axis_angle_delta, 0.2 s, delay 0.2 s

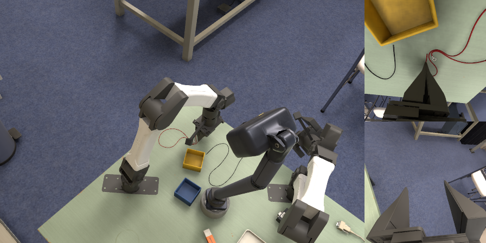R 290 -292 119, 82 8 -57, 46 -69 56, 75. L 264 52 12, 6 -6 -100, 67 74 0, 0. Camera -428 179 1106, 58 -4 -82, 3 -100 7

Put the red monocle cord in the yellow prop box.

right position: 0.0 0.0 0.0
left position: -0.5 0.0 3.9; rotation: -0.82 -0.57 0.03 6.5
